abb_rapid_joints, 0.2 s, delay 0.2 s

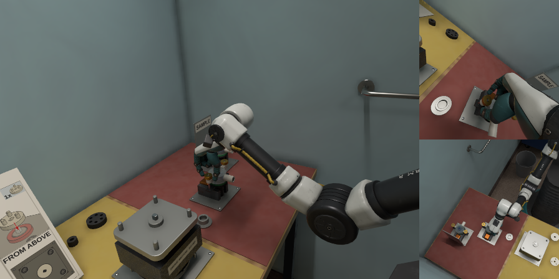R joints 44 7 85 3 -88 3, 634 -286 112, 0 -1 -100, 100 -8 0, 21, tips 15 22 125, 15 72 125, 6 44 74, -10 40 66, -21 39 59. Torso joints 285. Base. Camera 232 261 526, 53 -75 -40, -83 -55 -7
MoveAbsJ [44.2,6.7,85.4,3.4,-88.1,3.0], vmax, fine, tool0;
g_MoveTo 20.7;
Set_thumb [14.5,22.0,124.6];
Set_index [15.3,71.7,125.1];
Set_middle [6.4,43.6,74.0];
Set_ring [-10.1,40.0,65.9];
Set_little [-21.2,39.3,59.2];
Set_torso [284.7];
Set_base [0.0,0.0,0.0];

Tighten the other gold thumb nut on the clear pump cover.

MoveAbsJ [45.5,12.3,84.5,21.6,-89.2,-14.2], vmax, fine, tool0;
g_MoveTo 20.8;
Set_thumb [14.7,21.9,124.6];
Set_index [15.4,71.4,125.4];
Set_middle [6.3,43.6,73.4];
Set_ring [-10.2,40.0,65.7];
Set_little [-21.0,39.4,59.2];
Set_base [0.1,0.0,0.0];
